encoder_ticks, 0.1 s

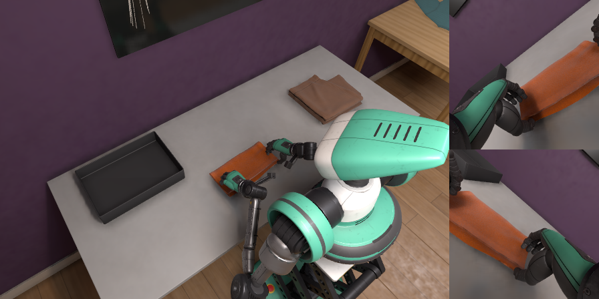R joints 15 45 -46 132 -1 -70 58, 415 -104 52, 22 6 -97, 97 11 22, 45, tips 15 17 124, 21 77 125, 4 77 125, -13 78 122, -28 80 109. L joints -1 34 -30 134 -8 -72 47, 409 128 52, 22 -3 -98, -98 -1 -22, 47, tips 15 -16 124, 21 -77 126, 4 -78 126, -13 -78 122, -28 -80 109. Torso joints 275. Base. Camera -147 599 1279, 48 -36 -80, -61 -79 0
2220,2565,1527,3554,2034,1256,2704,45,15,17,124,21,77,125,4,77,125,-13,78,122,-28,80,109,2035,2429,1704,3577,1953,1230,2583,47,15,-16,124,21,-77,126,4,-78,126,-13,-78,122,-28,-80,109,275,0,0,2048

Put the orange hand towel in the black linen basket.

2220,2561,1522,3536,2041,1262,2701,45,15,17,124,21,77,125,4,77,125,-13,78,122,-27,81,109,2030,2428,1700,3562,1952,1238,2584,47,15,-16,124,21,-78,126,4,-77,126,-13,-78,122,-28,-80,109,275,0,0,2048
